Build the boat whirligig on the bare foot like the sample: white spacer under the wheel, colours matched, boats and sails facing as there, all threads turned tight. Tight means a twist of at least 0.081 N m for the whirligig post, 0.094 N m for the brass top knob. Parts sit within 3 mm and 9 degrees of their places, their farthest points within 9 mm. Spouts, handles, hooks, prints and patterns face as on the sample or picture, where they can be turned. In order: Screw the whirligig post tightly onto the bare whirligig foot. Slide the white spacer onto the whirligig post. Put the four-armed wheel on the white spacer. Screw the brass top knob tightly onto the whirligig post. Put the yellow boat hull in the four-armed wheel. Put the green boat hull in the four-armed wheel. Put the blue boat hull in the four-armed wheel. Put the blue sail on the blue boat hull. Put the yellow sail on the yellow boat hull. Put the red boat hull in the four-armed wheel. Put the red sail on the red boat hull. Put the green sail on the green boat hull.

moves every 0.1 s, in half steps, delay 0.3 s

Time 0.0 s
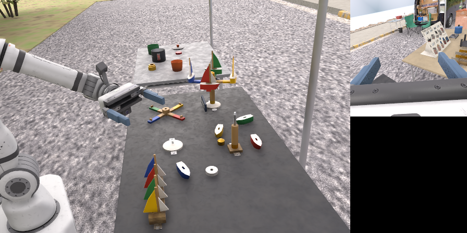C527 R475581422572506430430508429110e357535430

hold
R500496500
R500484500e500484500
R500468500e500466500
R500454500e500456500
R500446500e494456497
R500446500e494458497
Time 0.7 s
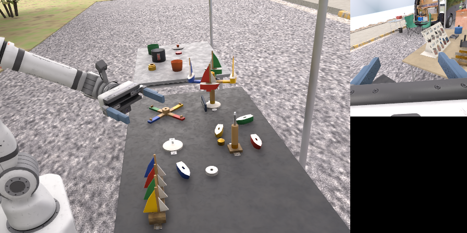C527 R475579422572506430430508429110e357534430

R500454500e498458500
R500460500e502458500
R500460500e502456500
R500458500e502456500
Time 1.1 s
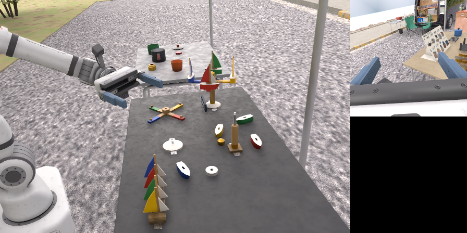C527 R475568422572506430430508429110e356525430

R500456500e500456500
R500460500e502456500
R500468500e506456503
R500484500e506470503
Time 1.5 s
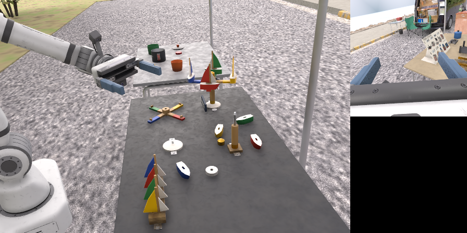C527 R475559422572506430430508429110e356516430

hold
hold
hold
hold
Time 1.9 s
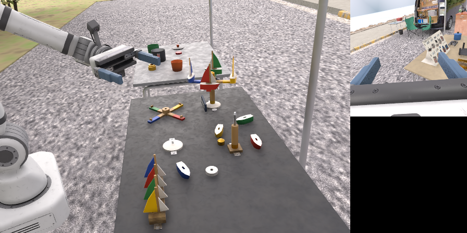C527 R475554422572507430430508429110e357508430

hold
R500498500 B500500505
B500500516
B500500533
B500500552
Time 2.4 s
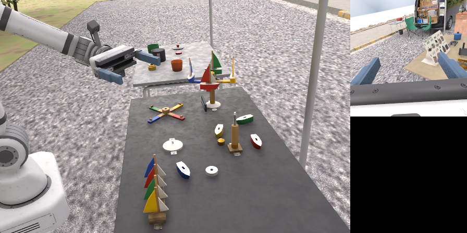C527 R475554422572506430430508429110e357508430

R500500502 B500500571
B500500585
R500500502 B500500595
R500500502 B501500601
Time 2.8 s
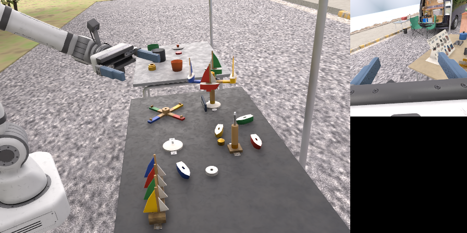C527 R475554430576506435435508424110e357508430

B501500605
B501500603
B500499597
B500500588
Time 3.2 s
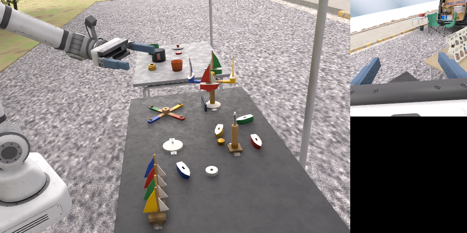C527 R473554453587506451450508414110e357508431

B502501575
R500500504 B501499555
B500499536
R503498494 B503500521
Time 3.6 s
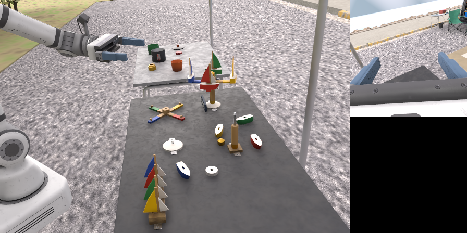C527 R466554475595506468468508406110e356508431

B512500513
B523500508
R506504505 B532499507
B540500507
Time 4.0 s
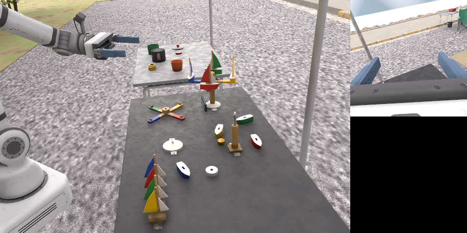C527 R463554483596506474474508404110e356508432

B546500507
B550500506
B551500506
B550500506
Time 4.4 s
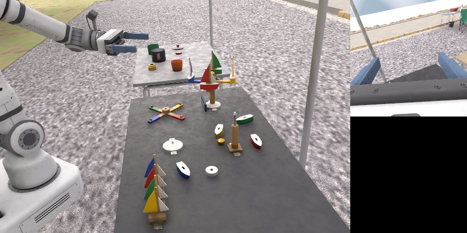C527 R471554495597506475474508404110e363508442

B547500506
R500498498 B542501506
B534501506
B525501505
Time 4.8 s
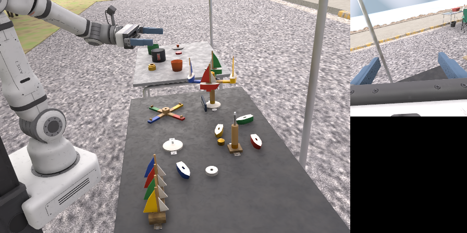C527 R483554513597506475474508404110e375508460

B515501504
hold
hold
hold
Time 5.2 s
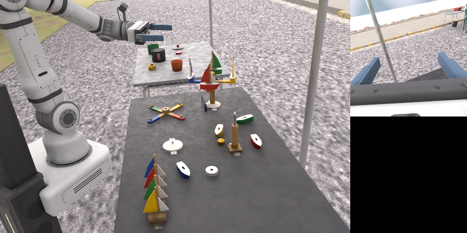C527 R490554524597506475474508404110e383508472

R512512499500500502500 B500500500
R530530499501500506460
R555560497504496519460
R573584495507494533460
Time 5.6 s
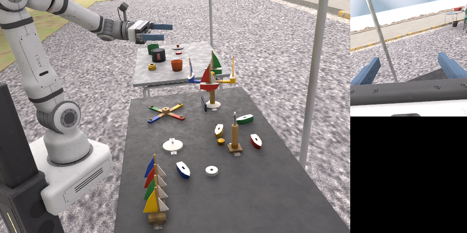C527 R491554524597506475475508404110e384508473

R583600494509492549460
R585608496512490561460
R581608496512488565500
R577604498512488563500
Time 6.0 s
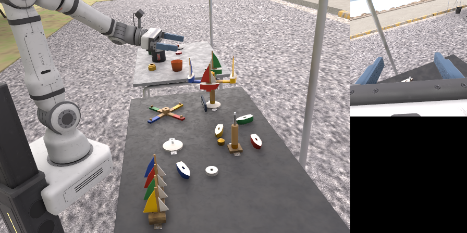C527 R503568523595523478476507403091e388507480

R570594499510488557500
R562584500507490551500
R557580498505490551500
R557584498505490553500
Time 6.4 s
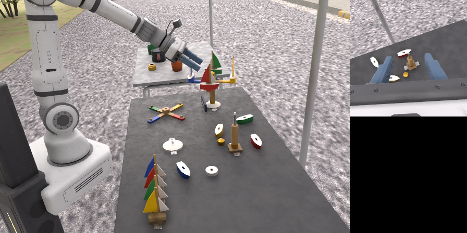C527 R520590522576564488481505402056e401508489

R562594498506490559500
R566602499506488563500
R566608499506488563500
R563608496504488559500
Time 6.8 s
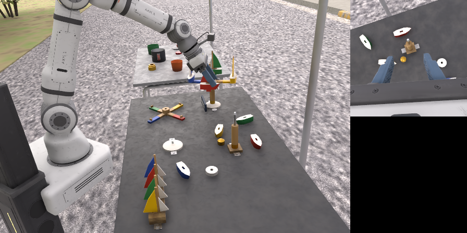C527 R532607521548588495486502401056e422513495

R551608497502492542500
R536606498502496522500
R518586498501498508500
R506558499
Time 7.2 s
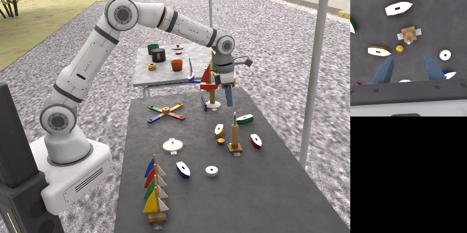C527 R546630520506600500493500400056e455532500

R500530500
hold
hold
hold
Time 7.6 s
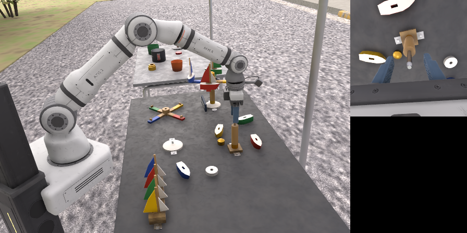C527 R549646520499600500494500400056e468546501

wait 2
R502514498
R502530496500500498500
R502540496
R500540498500500498483
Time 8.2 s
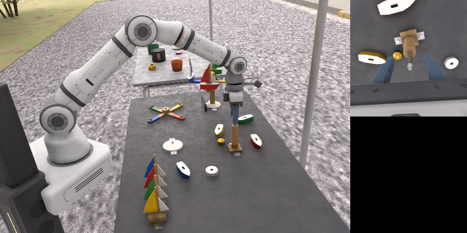C527 R549647520500600500494500400056e468546501

R500532498
R500524500500500500460
R500514500500500500460
R500508500500500500462
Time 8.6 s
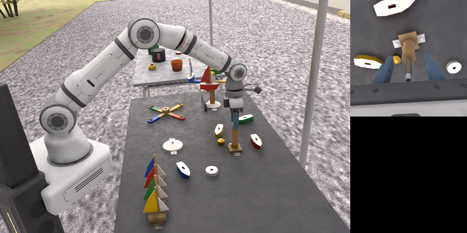C527 R550654520501600500494500400056e470549502

hold
hold
hold
R500498500
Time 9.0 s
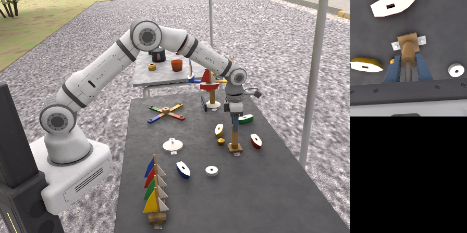C527 R550657520501600500494500400027e471550502

R500486500
R498468500
R490450501
R473442505500498500500
R446446513500494500500
R420456518500490500500
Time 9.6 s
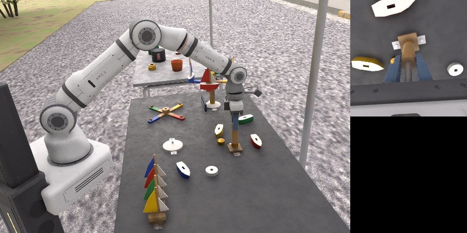C527 R550655520501600500494500400026e471549502

R401468522500486500500
R397478524500484500500
R397486522500484502500
R397490522500486502500
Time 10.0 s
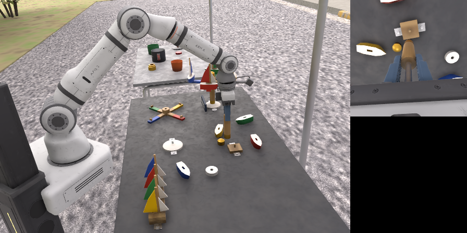C527 R540644522501600500498500400026e461538502

R397494524500486502500
R397500524500486500500
R397506524500484500500
R397510522500484500500
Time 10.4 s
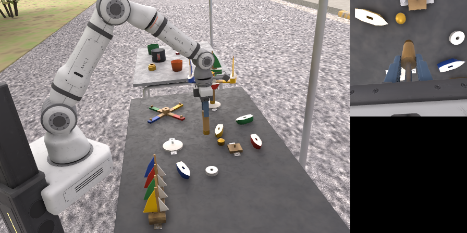C527 R518641527501600500509500400026e447526503

R403518520500486502500
R414526519500490502500
R440532514500494502500
R467530507
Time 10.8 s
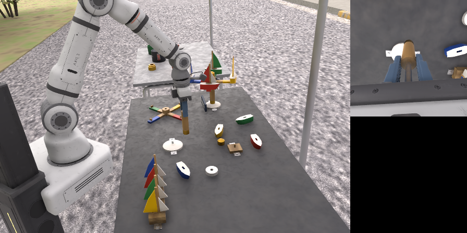C527 R497642532502600500520500402026e435519504

R488520503
R496506500500500500500
hold
hold
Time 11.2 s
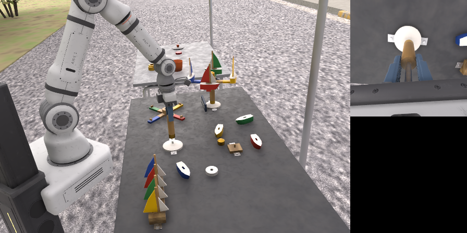C527 R484648535501600500526500403026e431518506

R504510502
R506520503
R504522502502500500500
R502516500
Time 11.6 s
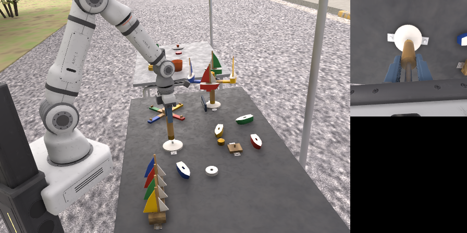C527 R483649535501600500526500403026e431518506

R500514500
R500514500
R500510500
hold
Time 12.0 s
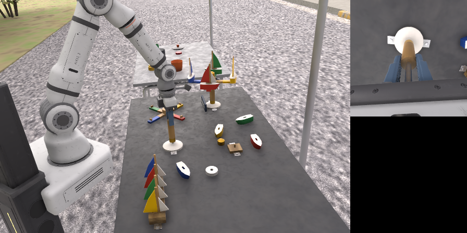C527 R484654536501600501525501403026e434520508

hold
R500502500500550500500
R500502500500600500500
R500502498500622500500
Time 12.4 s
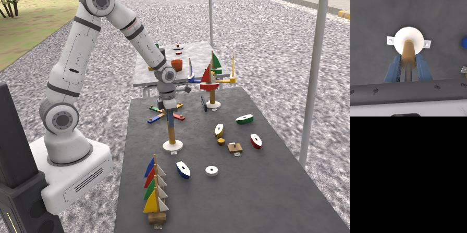C527 R484655536501600501526501403026e436521509

R500502498500624500500
R500502498500626500500
R500502498500626500500
R500502498500626500500
